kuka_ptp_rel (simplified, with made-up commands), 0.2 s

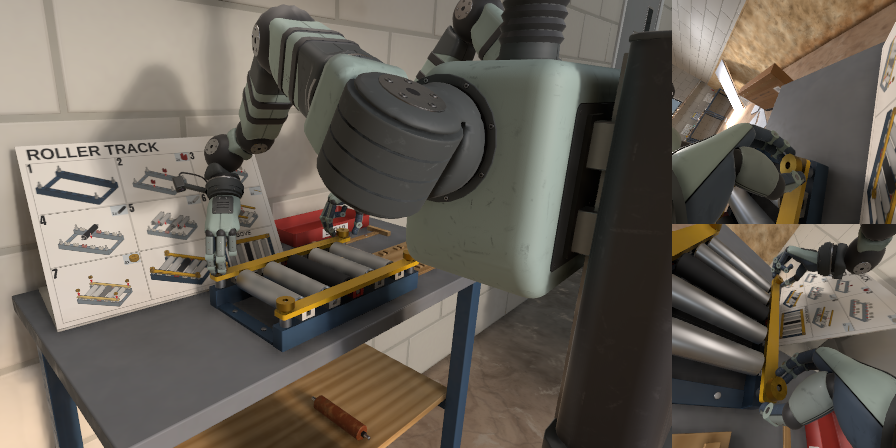R joints 134 20 3 114 -19 -6 -67, 473 -157 73, -1 0 -100, 54 84 0, 36, tips 13 15 104, 20 64 105, 5 64 105, -9 34 55. L joints 117 -19 9 71 42 -78 127, 477 145 74, -1 0 -100, 82 -58 -1, 19, tips 14 -23 104, 21 -55 105, 5 -55 105, -8 -34 50. Torso joints 713. Base. Camera -173 524 375, 67 -68 -29, -71 -71 2

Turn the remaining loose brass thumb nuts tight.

R: GRIP(36.6)
L: PTP_REL {A1 0.17, A2 0.12, A3 0.37, A4 0.31, A5 0.03, A6 0.72, A7 0.00}
L: GRIP(5.3)
L: SET_thumb({thumb_x -0.8, thumb_y 20.0, thumb_z 9.0})
L: SET_index({index_x 1.8, index_y -8.8, index_z 4.0})
L: SET_middle({middle_x -0.1, middle_y -8.4, middle_z 3.4})
L: SET_ring({ring_x 0.0, ring_y 0.0, ring_z 1.8})
